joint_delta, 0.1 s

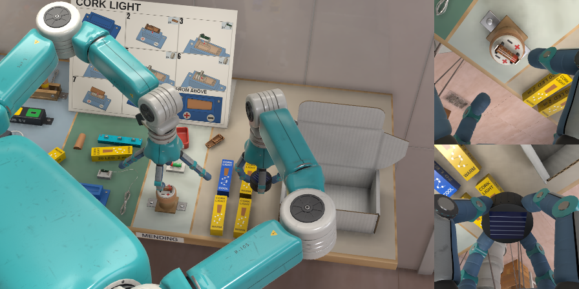R joints 96 37 -77 81 98 -89 -161, 515 -94 128, 0 1 -100, -71 -70 -1, 39, tips 0 -26 121, 27 0 122, 0 26 122, -25 0 121. L joints 100 41 -82 112 -80 80 126, 381 71 109, 0 0 -100, 80 60 0, 54, tips 0 34 115, 97 0 108, 0 -33 114, -96 0 108. Torso joints 360. Base. Camera -279 -766 1320, 48 49 -72, 72 -69 1

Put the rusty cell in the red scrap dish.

R500500500500500500500485t500531479i457498469m502458469r539498474 L497500496505490494514483t500493497i500500500m500511497r500500500 B500500500
